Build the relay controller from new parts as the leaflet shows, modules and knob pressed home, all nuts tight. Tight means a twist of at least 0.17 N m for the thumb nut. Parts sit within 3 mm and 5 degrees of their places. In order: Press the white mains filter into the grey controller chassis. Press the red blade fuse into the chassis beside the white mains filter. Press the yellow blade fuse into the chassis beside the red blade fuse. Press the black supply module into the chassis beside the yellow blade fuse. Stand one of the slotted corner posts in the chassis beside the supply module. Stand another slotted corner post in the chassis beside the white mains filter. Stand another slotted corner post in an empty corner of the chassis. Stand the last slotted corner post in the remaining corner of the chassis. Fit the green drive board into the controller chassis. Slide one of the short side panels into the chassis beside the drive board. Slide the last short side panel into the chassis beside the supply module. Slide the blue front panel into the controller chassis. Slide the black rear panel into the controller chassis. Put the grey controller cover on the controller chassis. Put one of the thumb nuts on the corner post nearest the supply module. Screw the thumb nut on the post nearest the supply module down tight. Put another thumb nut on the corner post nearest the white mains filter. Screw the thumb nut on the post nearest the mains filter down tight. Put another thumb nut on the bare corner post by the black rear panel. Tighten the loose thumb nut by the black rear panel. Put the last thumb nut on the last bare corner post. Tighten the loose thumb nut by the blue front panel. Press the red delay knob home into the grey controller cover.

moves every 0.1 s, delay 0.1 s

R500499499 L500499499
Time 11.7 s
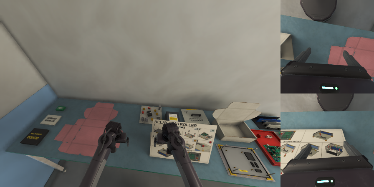C542 R540682319500600500400500504110e557631230 L465682321500600500400500504110e444631233 E502542

E490500
E466502
E433503
E401505
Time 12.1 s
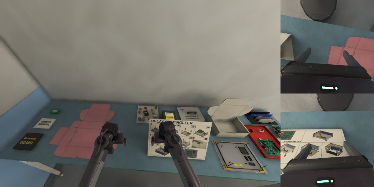C542 R529682324500600500400500491110e557631237 L454682316500600500400500491110e444631226 E495542

E379505
E371506
E380505
E403505
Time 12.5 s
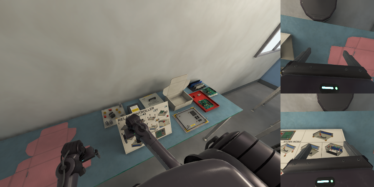C544 R477682325500600500419500442110e545630265 L416682280500600500419500442110e454630198 E464543

E438503
hold
hold
hold
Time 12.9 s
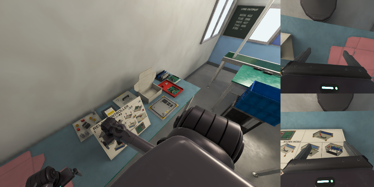C544 R457681318500600500433500426110e537630274 L407681261500600500433500426110e462630189 E452544

hold
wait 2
E501500
E513503
E538509
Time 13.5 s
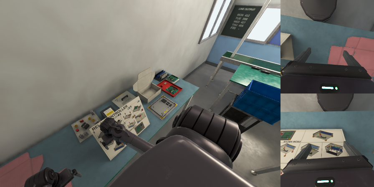C544 R458681319500600500432500426110e537630273 L408681262500600500432500427110e461630189 E453544

E572517
E604525
E627531
E637533
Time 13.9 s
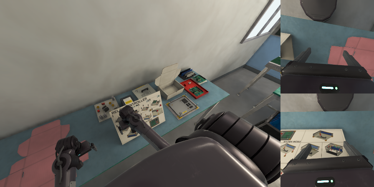C550 R495680329500600500409500458110e551628257 L427680296500600500409500458110e449628208 E475550

E633532
E616528
E586521
E550512
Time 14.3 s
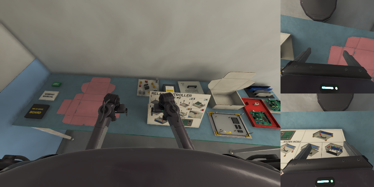C557 R545677320500600500400500509110e557626230 L470677326500600500400500509110e444626239 E505557

hold
hold
hold
hold
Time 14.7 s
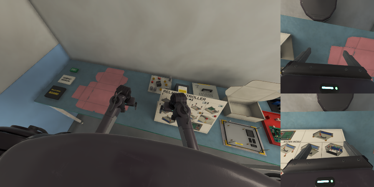C558 R552677317500600500401500517110e557626226 L477677328500600500401500517110e445625244 E510558

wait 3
L501499501501501500500
L504496505503503500500
L508492511505506501500
L512488516507510501500
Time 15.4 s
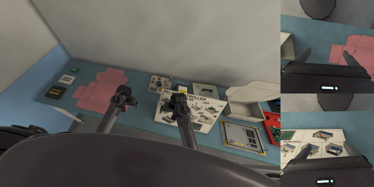C558 R552677317500600500401500517110e557626226 L479675331499600504402499522110e444626246 E510558

L516485520509513501500
L520482524512516502500
L524479525513518503500
L527476526514521504500
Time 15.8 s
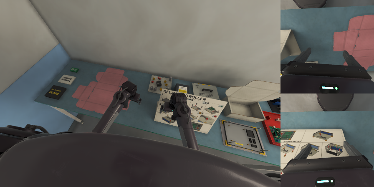C558 R552677317500600500401500517110e557625226 L488668342499598521411490544110e440625254 E510558

L530475525516524504500
L532474523517527505500
L532475520517529507500
L531477517517530509500
